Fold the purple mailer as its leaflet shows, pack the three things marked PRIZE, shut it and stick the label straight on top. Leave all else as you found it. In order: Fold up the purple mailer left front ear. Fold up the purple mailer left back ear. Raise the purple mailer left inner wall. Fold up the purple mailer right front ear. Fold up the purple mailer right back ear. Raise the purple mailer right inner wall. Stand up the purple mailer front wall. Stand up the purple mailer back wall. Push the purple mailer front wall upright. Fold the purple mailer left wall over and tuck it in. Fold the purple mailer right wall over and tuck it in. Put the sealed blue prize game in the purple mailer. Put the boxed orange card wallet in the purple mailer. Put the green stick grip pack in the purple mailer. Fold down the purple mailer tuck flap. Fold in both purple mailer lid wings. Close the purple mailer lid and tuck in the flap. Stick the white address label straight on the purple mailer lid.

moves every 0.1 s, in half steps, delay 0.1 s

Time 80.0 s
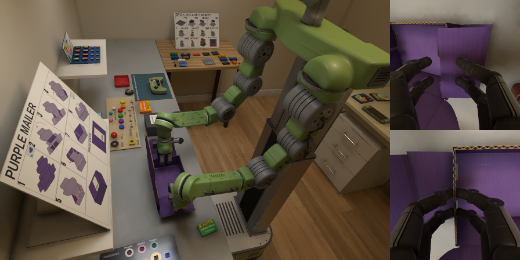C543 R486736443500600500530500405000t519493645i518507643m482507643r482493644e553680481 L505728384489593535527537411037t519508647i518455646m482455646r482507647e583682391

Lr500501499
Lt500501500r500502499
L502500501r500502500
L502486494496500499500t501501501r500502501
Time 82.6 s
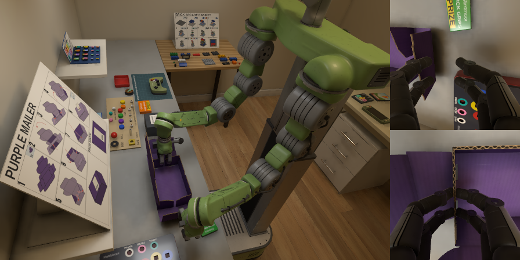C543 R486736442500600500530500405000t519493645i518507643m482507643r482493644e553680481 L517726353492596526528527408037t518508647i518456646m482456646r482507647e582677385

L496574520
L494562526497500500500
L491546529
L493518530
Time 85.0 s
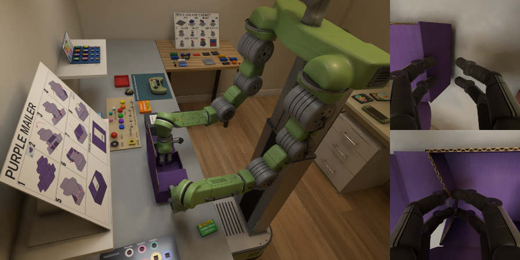C543 R486736443500600501530501405000t518488649i518503641m482505642r482490645e553680481 L505730385487590542527544414031t518508647i518461646m482461647r482507647e583682391

Rt501517493i499494497 Li500484499m500484499
Rt501520489i499494498m501491496r500515493 Li500484499m500484499
hold
Rt500505496
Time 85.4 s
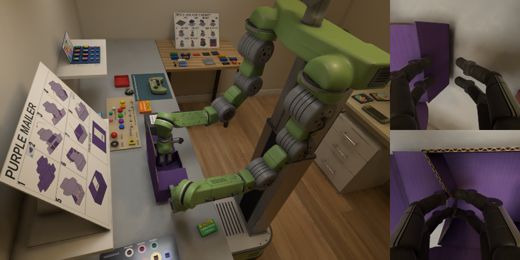C543 R486736443500600501530501405000t518491648i518505642m482504642r482489645e553680481 L505730384486590542526544414035t518508647i518457646m482457647r482507647e583682391

Rt501507495
Rt501510493i500491497
Rt501516491i500494498
Rt500521489r500517493
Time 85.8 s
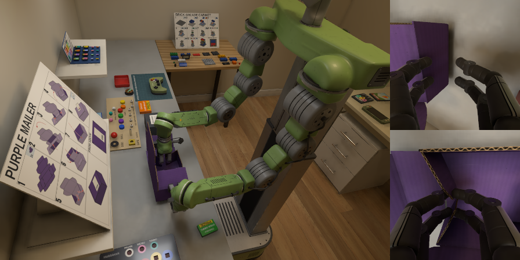C543 R486736443500600501530501405000t519488647i518503642m482504642r482488645e553680481 L505730385487590542526544414037t518508647i518455646m482455646r482507647e583682391

Rt500525487i500494497 L502510501
L505520494
L505524491
L505522488i500504501m500505501
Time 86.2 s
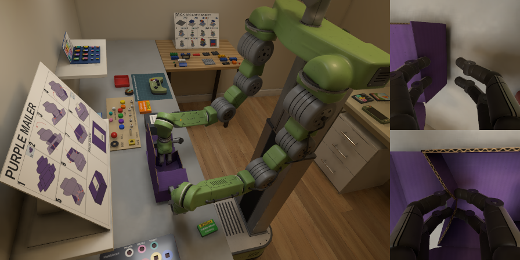C543 R486736443500600501530501405000t518492646i518507643m482504642r482489645e553680481 L505733383487590542527544414040t518508647i518452646m482452646r482507647e583683390

L510516479496500499500i500509502m500510501
L513510469491500498500i500512501m500514500
L515506463490500497500i500510501m500506500
L515508460488500495500i500504500m500498500
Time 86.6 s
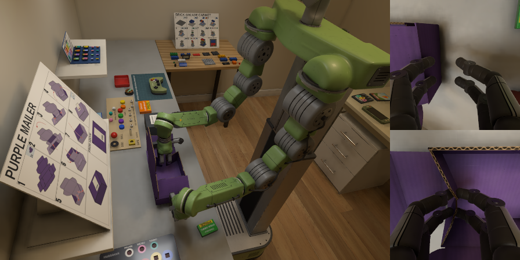C543 R487737443500600501530500405000t518494645i518509643m482505642r482490645e553680481 L507736378488591539527541413031t518508647i518461647m482461647r482507647e583683390

L515508458487500497500i500495499m500494500
L515508458488500498500i500492499m500490499
L515506458490500497500m500495500
L514504459490500497500m500499500
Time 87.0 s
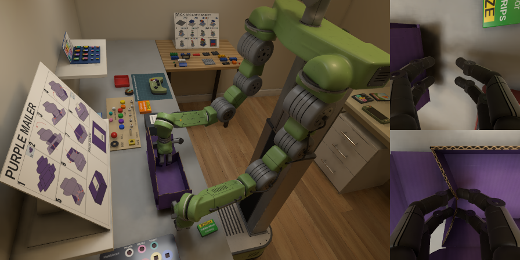C543 R487737443500600501530500405000t518495645i518509644m482505642r482490644e553680481 L510738368490594531528533410034t518508647i518458647m482455647r482507647e583683388

L509500474
Li500499500
L502498501498500499500
hold
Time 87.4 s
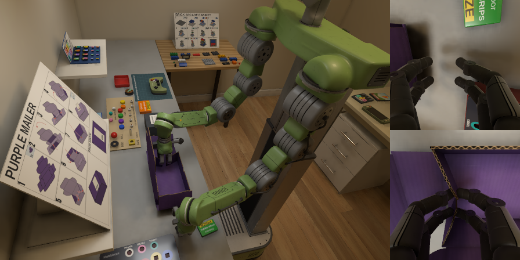C543 R487737443500600501530500405000t518495645i518509644m482505642r482490644e553680481 L512738363491596528528529409036t518508647i518456647m482455647r482507647e582682387

L502500501
hold
R500504506 L497492503
R497504513500502500500 L494486508
R496504517 L493484512500502500500
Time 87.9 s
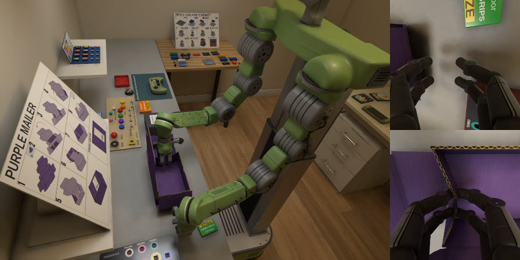C543 R487737443500600500530500405000t518495645i518509644m482505642r482491644e553680481 L511737363491596528528529409036t518508647i518456647m482455647r482507647e582682387

R496506520500502500500 L493482512
R496508520 L494482510500502500500
R496510517501502498500 L493484512
R497510513 L490488521503502503500
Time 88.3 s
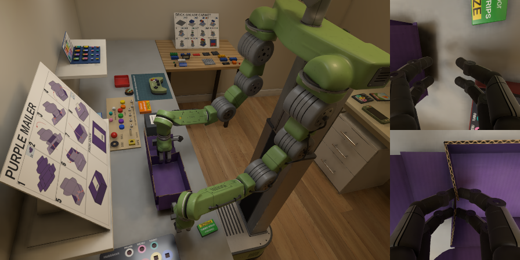C543 R485736447500600500529500404000t518497644i518511644m482506642r482492644e553680482 L510734366492596528527529408036t518508647i518456647m482455647r482507647e581681387

L490490531507500504500
L490492536513500503500
L491492539517500504500
L489492538519500505500
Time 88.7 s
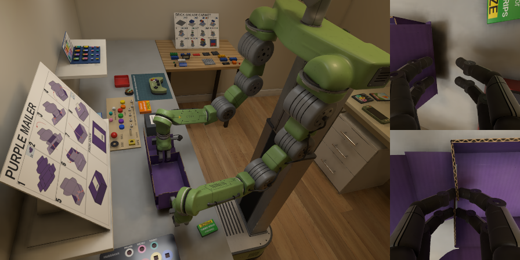C543 R485736448500600500528500404000t518498643i518511644m482506643r482492644e553680483 L508732372490594533526534410036t518508647i518456647m482456647r482507647e581681388

L490494536516500506500
L490496536513500503500
L491498539510500503500m500499499
L489498541i500499500m500498499
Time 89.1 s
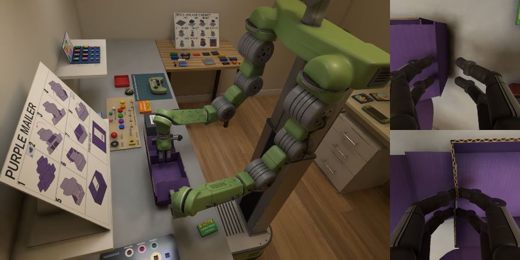C543 R485736448500600500528500404000t519498643i518511644m482506642r482492644e553680483 L505730380487589544525546415036t518508647i518456647m482456647r482507647e581682388

L489500541498500499500
L488502539494500498500i500498500m500500501
L489502538493500499500m500501501
L495502525i500497501
